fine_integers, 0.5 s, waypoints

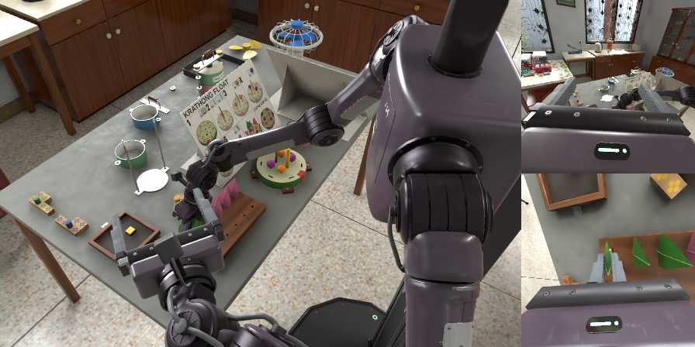R 590 -64 84, 27 20 -94, -39 -87 -30, 11. L 457 259 590, 57 -82 -7, -82 -58 0, 110. Base. Camera 246 594 1041, 13 -69 -71, -98 -19 0
58983,-6426,8421,-27936,6376,-3180,1053,45733,25918,59015,17115,-8848,15923,11000,0,0,0

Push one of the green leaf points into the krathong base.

55610,-10117,15421,-26648,11585,-3800,0,45707,25846,59034,17117,-8860,15935,11000,-31,-23,-1
